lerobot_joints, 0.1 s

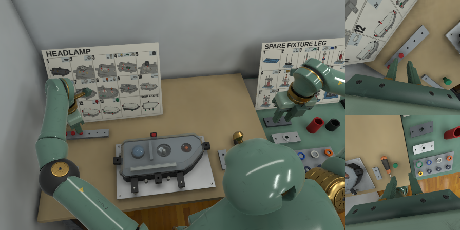R joints 152 67 -99 128 -104 132 -151, 376 -281 208, 1 -1 -100, -23 -97 0, 32. L joints 123 37 -113 53 -106 106 -97, 669 374 72, -1 1 -100, -97 -25 1, 24. Torso joints 170. Base. Camera 72 259 902, 52 -24 -82, -37 -93 4
{"right_j1.pos": 152.2, "right_j2.pos": 67.0, "right_j3.pos": -98.6, "right_j4.pos": 128.3, "right_j5.pos": -104.5, "right_j6.pos": 132.0, "right_j7.pos": -150.6, "right_grip.pos": 30, "left_j1.pos": 122.7, "left_j2.pos": 37.1, "left_j3.pos": -113.0, "left_j4.pos": 52.8, "left_j5.pos": -106.1, "left_j6.pos": 106.4, "left_j7.pos": -96.6, "left_grip.pos": 22, "t1.pos": 169.9, "forward.pos": 0.0, "left.pos": 0.0, "turn_left.pos": 0.0}

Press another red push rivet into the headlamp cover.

{"right_j1.pos": 152.2, "right_j2.pos": 67.0, "right_j3.pos": -98.6, "right_j4.pos": 128.4, "right_j5.pos": -104.5, "right_j6.pos": 132.0, "right_j7.pos": -150.6, "right_grip.pos": 30, "left_j1.pos": 122.8, "left_j2.pos": 37.2, "left_j3.pos": -113.0, "left_j4.pos": 53.0, "left_j5.pos": -106.2, "left_j6.pos": 106.4, "left_j7.pos": -96.4, "left_grip.pos": 22, "t1.pos": 170.0, "forward.pos": 0.0, "left.pos": 0.0, "turn_left.pos": 0.0}
